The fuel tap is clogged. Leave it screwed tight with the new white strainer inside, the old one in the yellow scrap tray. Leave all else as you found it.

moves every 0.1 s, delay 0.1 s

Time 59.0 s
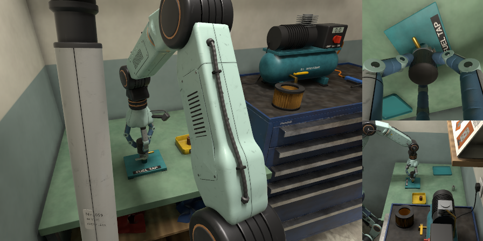C529 R458618421500600500433500426033t500476646i522511646m479513646e501511359

R499501500500554500500
R499501500500553500500
R499501500500553500500i466483478m531480478
R499501500500553500500
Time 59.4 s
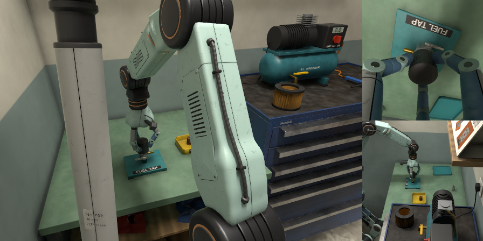C529 R458618421500600500400500497033t500476646i522511646m479513646e501511359

R499501500500553500500
R499501501500554500500
R499501501500553500500
R499501501500553499500
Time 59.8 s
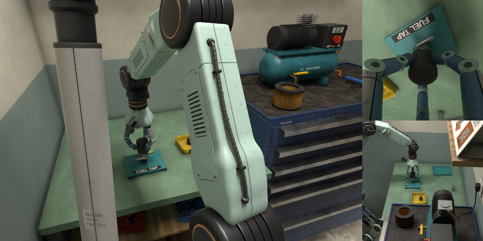C529 R458618421499600500429500570033t500476646i521512646m478512646e501511359

R499501501500554499500
R499501501500553500500
R499501501501553500500
R500501501501553500500
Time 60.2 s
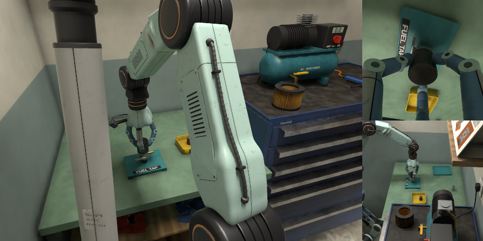C529 R458618420500600500501500600033t500476646i521512646m478512646e500511359

R500501501500554500500
R500501501500554500500
R500501501500554500500
R500501501500553500500
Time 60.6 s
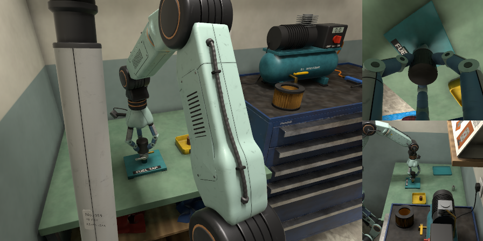C529 R458618421500600500573500568033t500476646i521512646m478512646e500511359

R500501500500553500500
R500501500500553499500
R500501500500554499500
R500501500500553500500
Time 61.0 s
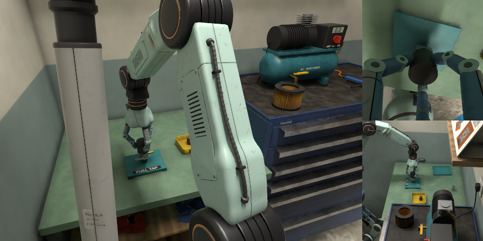C529 R458618421500600500600500495033t500476646i521512646m478512646e500511359

R500501500500550500500
R500501500500531500500
R500501500500511500500
hold
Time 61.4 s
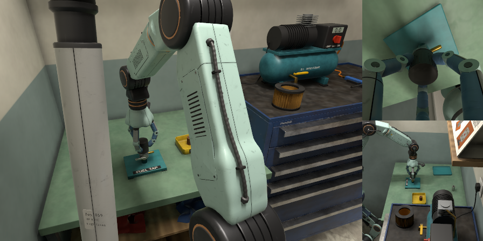C529 R458618421499600500576500435033t500477646i521512646m478512646e501511359

hold
Rt500520490i474486485m525485485
R500501500500498499500t500507497i491495496m509494496
R500501500500493500500t500499500i501500500m499500500
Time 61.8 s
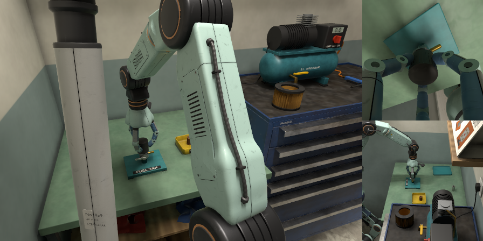C529 R458618421499600500575500434033t500476646i521512646m478513646e501511359

R500501500500487500500t500497500i503501500m498502500
R500501500500475500500t500495500i504502500m497503500
R500500500500463500500t500494500i505502500m496503500
R500499500500454500500i504502500
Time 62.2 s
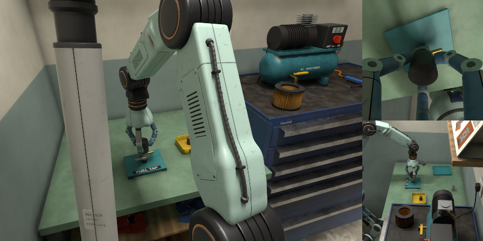C529 R458619421500600500591500458041t500472646i525514646m475515646e500511359

R500499500500449500500
R500500500500448500500i501501500
R500500500499448500500
R500500500499448500500
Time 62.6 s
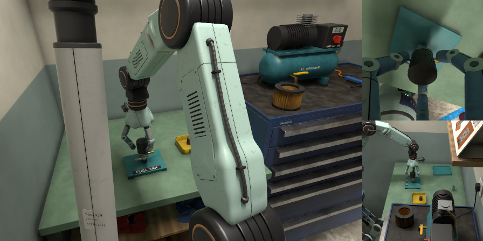C529 R458618421500600501597500523048t500468646i528516646m472516646e500511359

R500500500500449501500
R500500500500448501500
R500499500500448500500
R500500500500448500500
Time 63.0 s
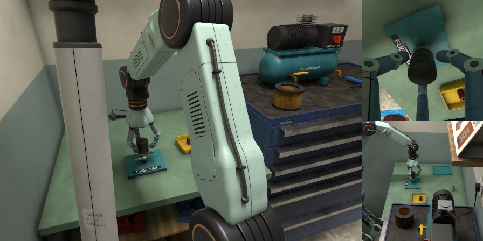C529 R458618421500600500542500591048t500468646i528516646m472516646e501511359

R500500500499448500500
R500500500499448500500
R500500500500448500500
R500499500500448500500
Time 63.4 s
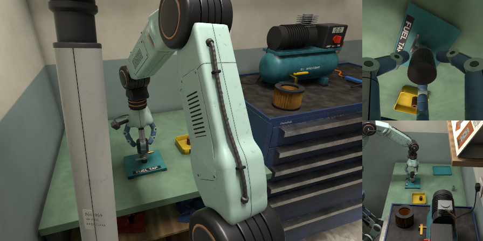C529 R458618421500600500465500594048t500468646i528516646m472516646e500511359

R500499500500448500500
R500500500500448500500
R500500500500448500500
R500500500499448500500
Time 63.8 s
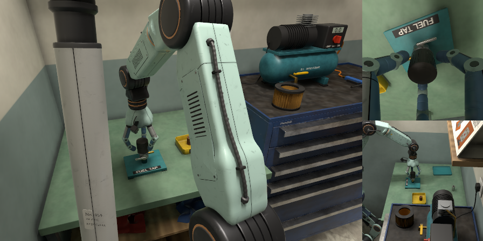C529 R458618421500600500409500540048t500468646i528516646m472516646e501511359

R500500500499448500500
R500500500500447500500
R500500500500451500500
R500500500500470500500
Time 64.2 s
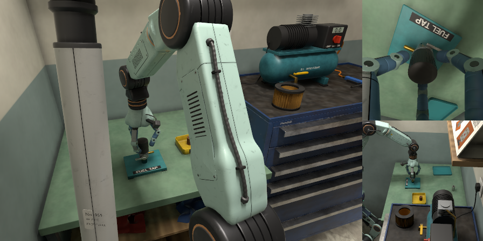C529 R458618421500600500407500463048t500468646i528516646m472516646e500511359

R500500500500490500500
hold
hold
Rt500504500i497498500m503498500
R500500500500501500500
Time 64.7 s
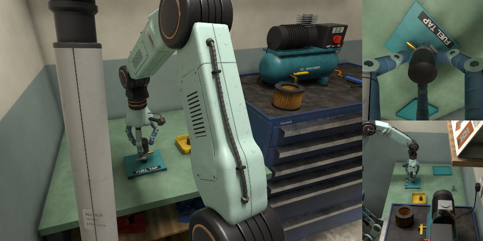C529 R458618421500600500415500448048t500468646i528516646m472516646e500511359

Rt500504500i497498500m503498500
R500500500500501500500t500504500i497498500m504498500
Rt500504500i497498500
R500500500500501500500t500499500i497498500m503498500
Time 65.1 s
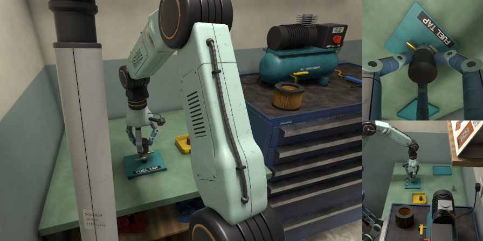C529 R458618421500600500414500449039t500473646i524514646m476514646e500511359

R500500500500502500500t500501500i499500500m501500500
R500500500500504500500t500511496i487493495m513493495
R500500500500512500500t500521491i475486486m525486486
R500500500500524500500t500527486i467481478m532481478
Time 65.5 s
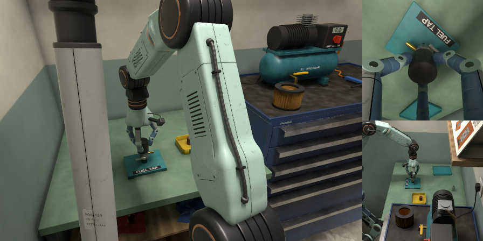C529 R458618421500600500411500454035t500475646i523513646m478513646e500511359

R500499500500538500500i468482479
R500499500500549500500m530481480
R500499500500554500500i468483480
R500499500501554500500
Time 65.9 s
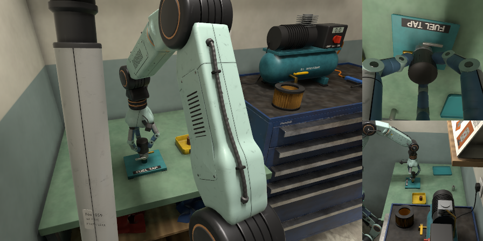C529 R458618421500600500401500514033t500475646i522512646m480513645e500511359

R500499500501555500500
R500499500500555500500
R500499500500555500500
R500499500500555500500
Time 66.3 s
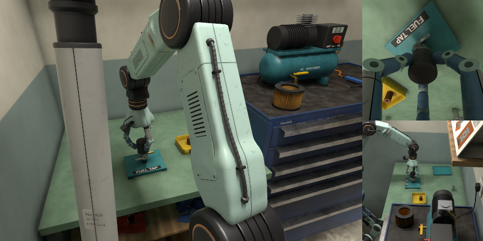C529 R458618421500600500444500583033t500475646i522512646m480513645e501511359

R500499500500555500500
R500499500500554500500i468484480
R500499500500554499500
R500499500500555499500
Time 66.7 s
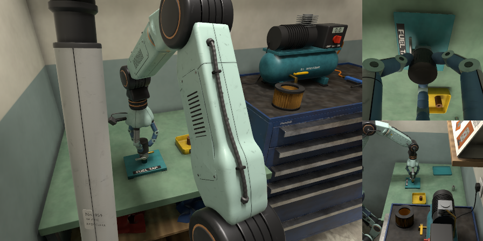C529 R458618421499600500524500597033t500475646i522512646m480513645e501511359

R500499500501555500500
R500499500501555500500
R500499501500554499500
R500499501500555499500i468484479m529480479
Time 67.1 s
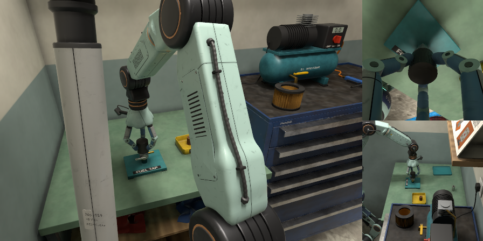C529 R458618421500600500588500547033t500475646i522512646m479513645e501511359

R500499500500555500500
R500499500500555500500
R500499500500555500500
R500499500500550499500
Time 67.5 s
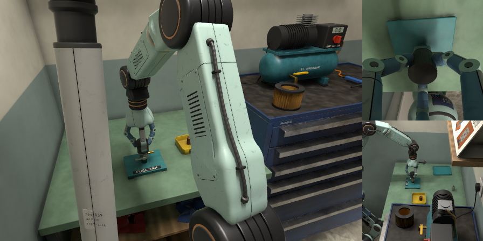C529 R458618421500600500597500476033t500476645i521512645m479512646e501511359

R500499500500531499500
R500499500500511500500
hold
R500499500500500500500
